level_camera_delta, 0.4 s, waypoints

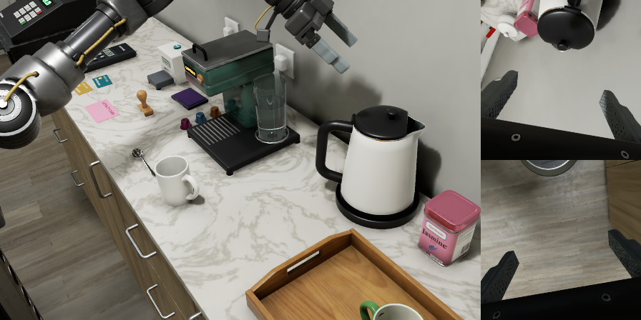R -501 380 318, 0 100 0, 84 0 54, 110. L 159 390 808, 69 69 -22, 30 0 95, 100. Camera 1649, -6 61 79, 100 9 0

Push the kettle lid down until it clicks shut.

done
